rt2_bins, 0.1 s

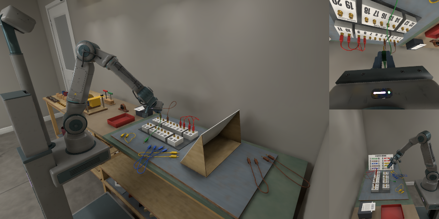R 482 -219 219, 65 30 -70, -39 92 3, 12. Base. Camera -227 -967 629, 67 65 -36, 68 -73 -4

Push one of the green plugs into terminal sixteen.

0 136 132 113 128 124 120 255 128 128 128
